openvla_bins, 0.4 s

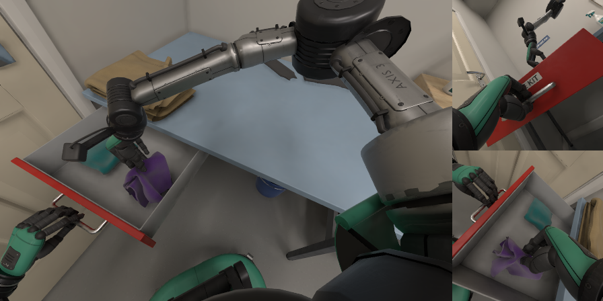R -236 43 461, 17 69 70, -88 -21 42, 3, tips 14 32 125, 21 50 125, 4 50 127, -12 47 122, -28 49 109. L -396 178 457, 32 -35 88, -31 84 44, 0, tips 14 -41 123, 23 -52 124, 4 -51 122, -13 -54 121, -29 -55 109. Base. Head -25 42. Camera 1207, 9 -59 -80

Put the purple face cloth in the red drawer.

104 125 143 123 135 122 0 128 128 128 128 128 128 128 128 128 128 128 128 128 128 128 128 128 128 128 128 128 0 128 128 127 128 126 129 128 127 128 128 128 128 129 128 127 128 128 128 128 128
